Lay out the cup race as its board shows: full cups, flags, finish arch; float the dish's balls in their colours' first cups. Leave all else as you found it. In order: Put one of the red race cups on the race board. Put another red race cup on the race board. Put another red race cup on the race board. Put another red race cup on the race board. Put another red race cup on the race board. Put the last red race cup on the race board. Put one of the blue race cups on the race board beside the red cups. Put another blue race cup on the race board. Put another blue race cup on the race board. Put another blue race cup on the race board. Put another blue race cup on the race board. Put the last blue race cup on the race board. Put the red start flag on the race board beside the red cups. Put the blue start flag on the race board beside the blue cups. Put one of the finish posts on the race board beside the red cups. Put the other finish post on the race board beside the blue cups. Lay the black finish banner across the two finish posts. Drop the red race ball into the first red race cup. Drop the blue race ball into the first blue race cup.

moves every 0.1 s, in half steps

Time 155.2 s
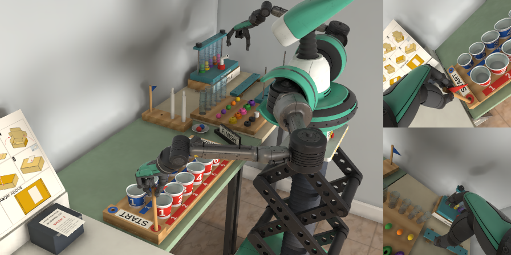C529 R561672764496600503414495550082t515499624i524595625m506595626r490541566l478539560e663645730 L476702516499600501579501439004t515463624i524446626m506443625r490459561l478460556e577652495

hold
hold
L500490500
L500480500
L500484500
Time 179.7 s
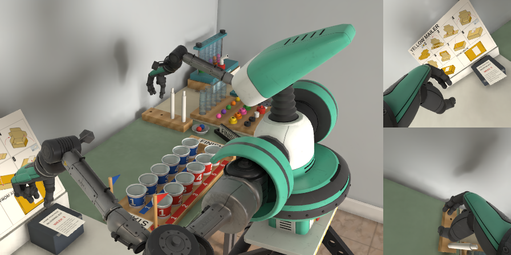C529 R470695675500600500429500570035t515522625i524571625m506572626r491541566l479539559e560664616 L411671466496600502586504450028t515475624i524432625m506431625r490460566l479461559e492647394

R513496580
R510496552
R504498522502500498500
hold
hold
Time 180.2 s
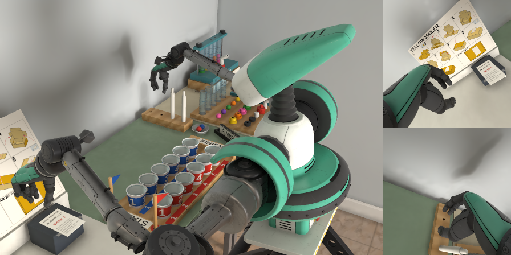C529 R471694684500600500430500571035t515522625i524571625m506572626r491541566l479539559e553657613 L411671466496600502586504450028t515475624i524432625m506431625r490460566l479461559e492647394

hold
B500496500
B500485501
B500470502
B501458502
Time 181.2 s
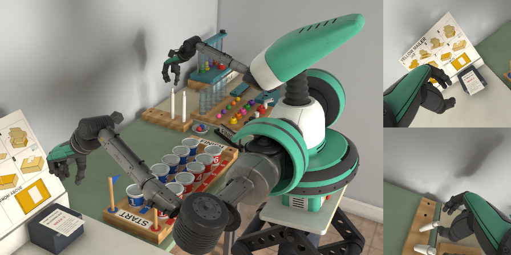C529 R483695707500600500429500570035t515522625i524571625m506572626r491541566l479539559e564657635 L425671488496600501587504450028t515475624i524432625m506431625r490460566l479461559e505647416

hold
hold
hold
hold
hold
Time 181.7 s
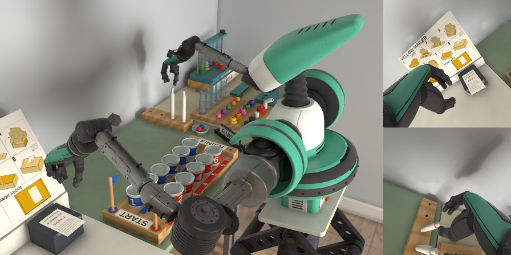C529 R482695705500600500429500570035t515522625i524571625m506572626r491541566l479539559e564657635 L424671486496600502587504450028t515475624i524432625m506431625r490460566l479461559e505647415

hold
hold
hold
hold
R506514502
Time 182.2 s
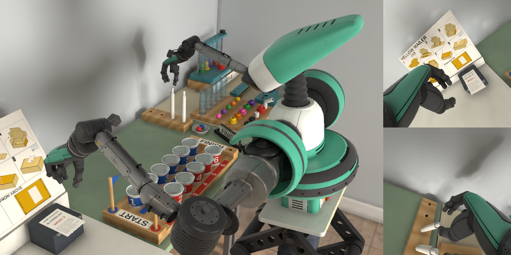C529 R482695705500600500429500570035t515522625i524571625m506572626r491541566l479539559e564657635 L424671486496600502587504450028t515475624i524432625m506431625r490460566l479461559e505647415

R512528502
R510548500498502500500
R504558500
R500554500
R500538500
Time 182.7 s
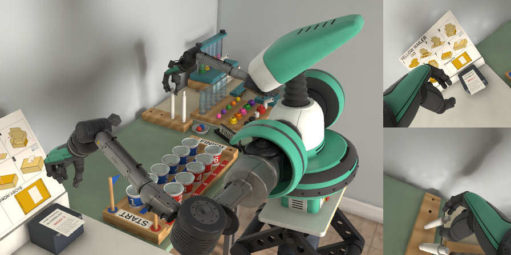C529 R484707705500600499430501571035t515522625i524571625m506572626r491541566l479539559e566663635 L424671486496600502587504450028t515475624i524432625m506431625r490460566l479461559e505647415

R500518500
hold
hold
Rt500504500i499497500m500496500
Rt500510500i499491500m500490500
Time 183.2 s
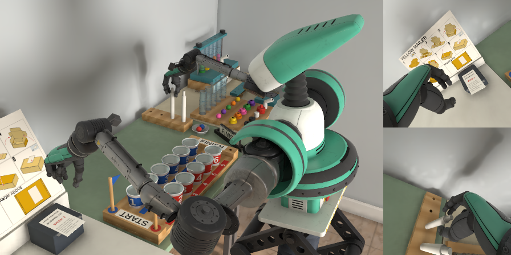C529 R484709705500600500429500571031t515524625i524570626m506570626r491541566l479539559e566664635 L424671486496600502587504450028t515475624i524432625m506431625r490460566l479461559e505647415

Rt500513500i500487500m500487500
Rt500503499i500498500m500498499
Rt500506498i500497499m500497498r500500498l500500498
Rm500497498r500500497
R500496500t500505499i500497499l500500497
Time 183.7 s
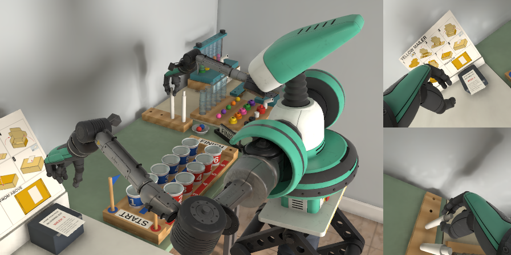C529 R484709705500600500429501571013t515533624i524562625m506561625r491540564l479539558e566664635 L424671486496600502587504450028t515475624i524432625m506431625r490460566l479461559e505647415

R500478500m500497500r499500497
R502460498r499501498l500501498
R506450490502494500500
R510450478502488500500t500504499r500501499
R522462454500478500500
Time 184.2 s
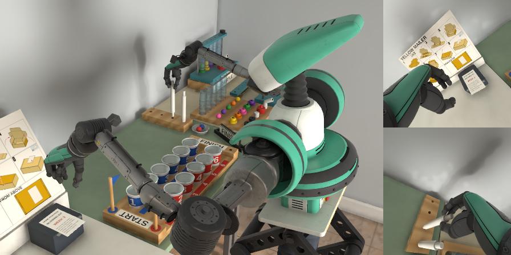C529 R485698702500600501425500567013t515533624i524561625m506561626r490541561l478540555e570663637 L424671486496600502587504450028t515475624i524432625m506431625r490460566l479461559e505647415

R533474430500468500500
R537484422500462500500e584524523
R535490424498460500500e570512517
R531498430498460500500
R529500434498460500500
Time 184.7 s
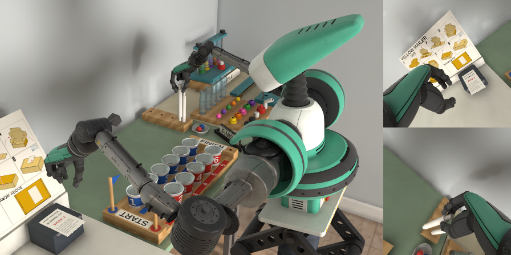C529 R493696683500600501407499538013t515533624i524561625m506561626r490541561l478540555e589668642 L424671486496600502587504450028t515475624i524432625m506431625r490460566l479461559e505647415

R529502440498460500500
R531500444498460500500
R533500446500460500500
R533500446500460500500
R534500450498460498500
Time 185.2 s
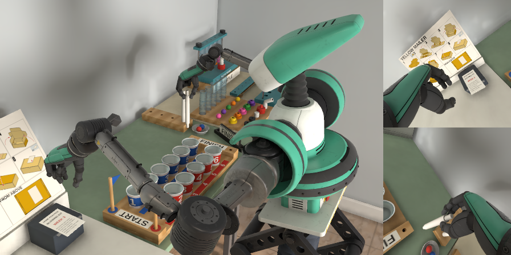C529 R501696668500600501400500503013t515533624i524561625m506561626r490541561l478540555e601669643 L424671486496600502587504450028t515475624i524432625m506431625r490460566l479461559e505647415

R536500452498460498500
R538500454498460500500
R540502456498460500500
R542500458500460500500
R544500458500460500500
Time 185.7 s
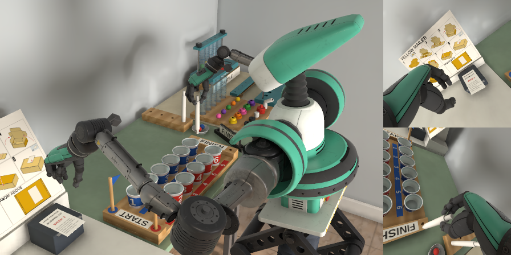C529 R512696656500600501406500467013t515533624i524561625m506561626r490541561l478540555e610668643 L424671486496600502587504450028t515475624i524432625m506431625r490460566l479461559e505647415

R546500460500460500500
R548502462498460498500m500497498e534480498
R552502463498460498500e534476498
R556500465498460500500
R560500463500460500500
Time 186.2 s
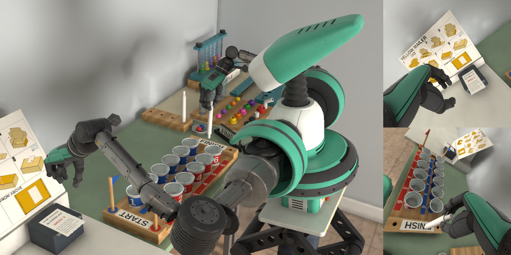C529 R525696646499600501423500436013t515533624i524561625m506561625r490541561l478540555e619663642 L424671486496600502587504450028t515475624i524432625m506431625r490460566l479461559e505647415

R564502461500460498500
R570506457498460498500
R574508455498462500500
R564512463498470500500
R548516470498480498500
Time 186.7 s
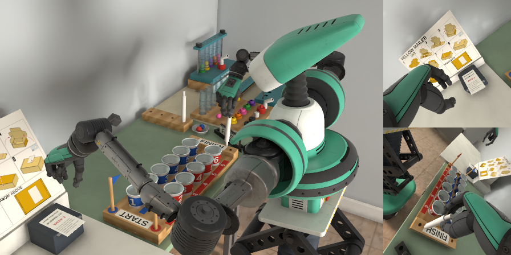C529 R543698635499600501447500415013t515533624i524561625m506561625r490541561l478540555e632647639 L424671486496600502587504450028t515475624i524432625m506431625r490460566l479461559e505647415

R526514484498488498500
hold
R500500502500500500500
hold
hold
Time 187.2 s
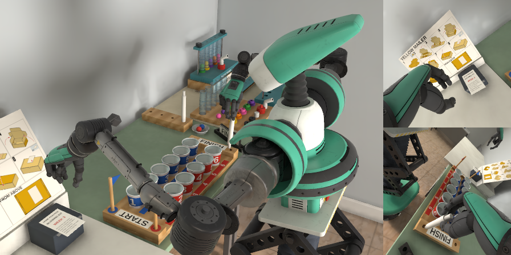C529 R545699634500600501450500413013t515533624i524561625m506561625r490541561l478540555e634644638 L424671486496600502587504450028t515475624i524432625m506431625r490460566l479461559e505647415

R504504496
R506508496
R504514498
R502516500
R500512500
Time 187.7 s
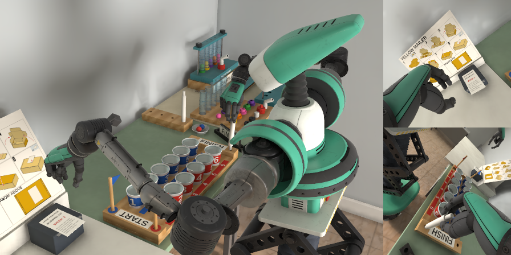C529 R546702634500600501450500414013t515533624i524561625m506561624r490541561l478540555e634643637 L424671486496600502587504450028t515475624i524432625m506431625r490460566l479461559e505647415

hold
hold
hold
R500490500
R500480500
